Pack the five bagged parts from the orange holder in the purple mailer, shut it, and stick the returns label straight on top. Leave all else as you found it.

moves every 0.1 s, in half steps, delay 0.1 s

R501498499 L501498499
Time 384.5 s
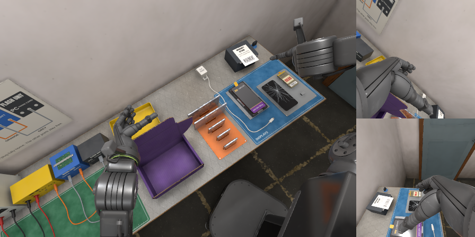C565 R571616354468577555594517530081t513490603i518589604m503590605r489590602l476588586e629551302 L464603305553517583581461457080t513510603i518411604m503411605r489410602l476412586e458629195

R501494499 L501494499
R503484497e499484501 L503484497e500486500
R501468496e497466503 L501468496e500468500
R501450496e497452503 L501450496e500452500
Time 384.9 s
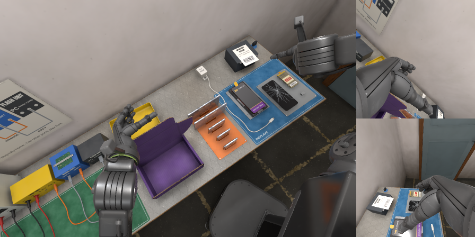C565 R571614354468577555594517530081t513490603i518589604m503590605r489590602l476588586e629549302 L464601305553517583581461457080t513510603i518411604m503411605r489410602l476412586e458627195

R500438497e499448499 L501438496e500444503
R501436499e500448497 L501436499e499444504
R501444499e499448499 L501444499e500448503
R501450499e497450503 L501450499e500450500
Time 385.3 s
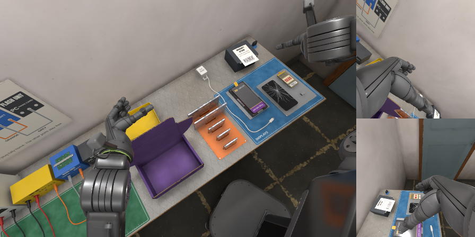C565 R571604354468577555594517530081t513490603i518589604m503590605r489590602l476588586e629542302 L464591305553517583581461456080t513510603i518411604m503411605r489410602l476412586e458619196

R501450499e497450503 L500450497e500450500
R501448496e499450501 L500448497e500450500
R501448496e499450501 L501448496e500450500
R501450496e497450503 L503450497e500452500
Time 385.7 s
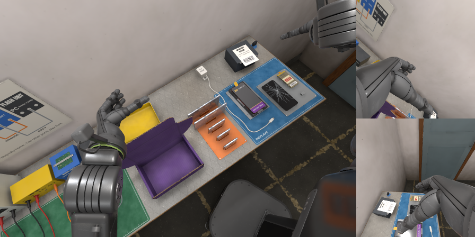C565 R571595354468577555594517530081t513490603i518589604m503590605r489590602l476588586e629533302 L464582305553517583581461457080t513510603i518411604m503411605r489410602l476412586e458610196

R501454499e496450504 L503454497e500454500
R501462499e493450507 L501462499e501460499
R501476499e493464507 L500476497e501472499
hold
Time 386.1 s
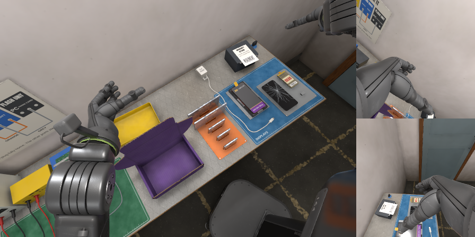C565 R571588354468577555594517530081t513490603i518589604m503590605r489590602l476588586e629524302 L464575305553517583581461457080t513510603i518411604m503411605r489410602l476412586e458602195

hold
hold
B500502498
B497510486
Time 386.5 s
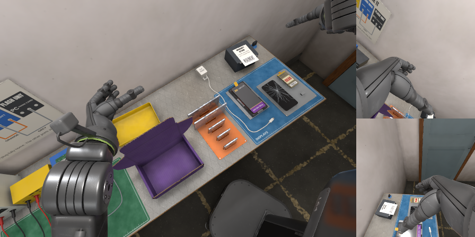C565 R571587354468577555594517530081t513490603i518589604m503590605r489590602l476588586e629522302 L464574305553517583581461457080t513510603i518411604m503411605r489410602l476412586e458600195

B494522469
B492534453
B492541444
B491542443
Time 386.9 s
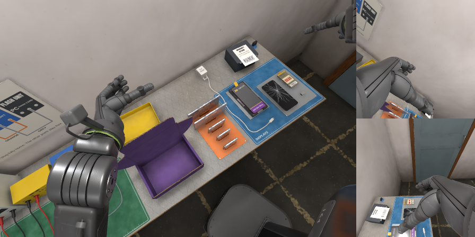C565 R582587344474577558596517520081t513490603i518589604m503590605r489590602l476588586e632522289 L470574307561517577576461448080t513510603i518411604m503411605r489410602l476412586e454600196

B492536452
B495524467
B498510485
R508506511
